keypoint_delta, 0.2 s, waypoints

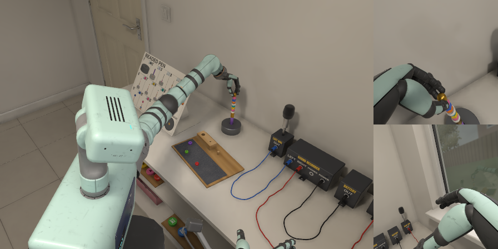R 152 543 331, 45 44 78, 90 -21 -39, 81, tips 13 -10 103, 18 89 104, 3 90 105. L 224 765 1219, 23 94 -26, -73 0 -68, 11, tips 13 -25 104, 21 -49 106, 5 -48 105. Base. Camera 981, 0 62 79, 100 0 0

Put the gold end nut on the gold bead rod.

R499500500 L492501490518501509510501527t500501500i500498500m500497500 B500500500
